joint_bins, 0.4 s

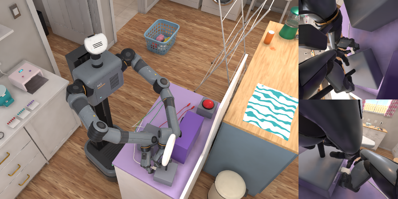R joints 85 36 -107 82 -129 73 -20, 616 -118 884, 41 15 -90, 34 -94 0, 10, tips 28 26 109, 25 61 110, 6 44 65, -13 40 58. L joints 69 21 -65 51 -94 50 76, 681 -78 960, 70 -1 -72, 45 79 42, 18, tips 17 -24 107, 26 -72 111, 6 -44 75, -13 -40 67. Torso joints 725. Base. Camera 1043 -639 2421, -42 47 -78, 74 67 1

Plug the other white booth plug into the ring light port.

136 148 125 156 128 132 134 63 120 123 127 129 137 127 128 128 134 128 128 134 135 146 129 163 114 123 193 43 128 128 128 128 129 128 128 128 128 128 128 128 128 128 128 128
